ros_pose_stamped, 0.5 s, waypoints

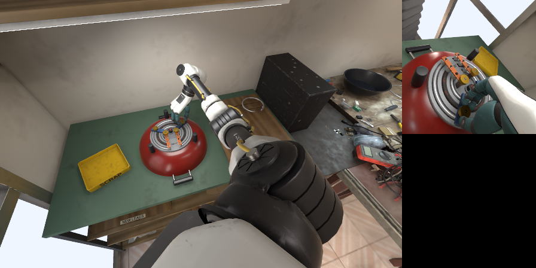R 470 -449 132, 0 0 -100, 21 98 0, 18, tips 15 30 125, 24 63 126, 6 62 125, -11 42 56, -22 42 51. Base. Head -51 51. Camera 40 -66 732, 40 -49 -78, -78 -63 0
pose: {position: {x: 0.4704, y: -0.4490, z: 0.1322}, orientation: {x: 0.106, y: 0.994, z: 0.001, w: 0.000}}
gripper: {position: 0.0180}
thumb: {thumb_x: 0.0145, thumb_y: 0.0296, thumb_z: 0.1250}
index: {index_x: 0.0244, index_y: 0.0626, index_z: 0.1256}
middle: {middle_x: 0.0060, middle_y: 0.0625, middle_z: 0.1252}
ring: {ring_x: -0.0105, ring_y: 0.0425, ring_z: 0.0562}
little: {little_x: -0.0219, little_y: 0.0418, little_z: 0.0512}
base: {forward: 0.0000, left: 0.0000, turn_left: 0.000}
head: {pan: -0.890, tilt: 0.888}

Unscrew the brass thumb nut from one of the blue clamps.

pose: {position: {x: 0.4694, y: -0.4492, z: 0.1372}, orientation: {x: 0.510, y: 0.860, z: -0.002, w: 0.001}}
gripper: {position: 0.0289}
thumb: {thumb_x: 0.0154, thumb_y: 0.0241, thumb_z: 0.1245}
index: {index_x: 0.0243, index_y: 0.0684, index_z: 0.1255}
middle: {middle_x: 0.0060, middle_y: 0.0675, middle_z: 0.1251}
ring: {ring_x: -0.0104, ring_y: 0.0410, ring_z: 0.0625}
little: {little_x: -0.0215, little_y: 0.0407, little_z: 0.0553}
